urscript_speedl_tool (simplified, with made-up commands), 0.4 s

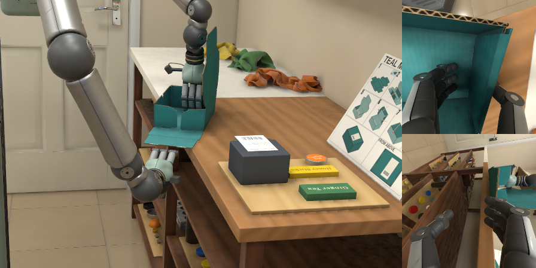R -62 659 1647, 16 21 97, 3 -98 21, 60, tips 0 -40 145, 23 38 147, 0 37 147, -23 37 147. L 6 583 2059, 3 99 17, 15 -17 97, 43, tips 0 32 145, 23 -29 147, 0 -29 147, -23 -30 146. Base. Camera 1489, 2 32 95, 100 -5 0

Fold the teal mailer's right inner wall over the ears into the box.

right: speedl(in_tool([-0.001, -0.001, 0.006, 0.00, 0.00, 0.00]), a=5)
right: rq_move(133)
right: set_thumb([0.000, 0.000, 0.000])
right: set_index([0.000, 0.000, 0.000])
right: set_middle([0.000, 0.000, 0.000])
right: set_ring([0.000, 0.000, 0.000])
left: speedl(in_tool([0.000, 0.000, 0.000, 0.00, 0.00, 0.00]), a=5)
left: rq_move(163)
left: set_thumb([0.000, 0.000, 0.000])
left: set_index([0.000, 0.000, 0.000])
left: set_middle([0.000, -0.002, -0.001])
left: set_ring([0.000, 0.000, 0.000])
set_base([0.000, 0.000, 0.000])
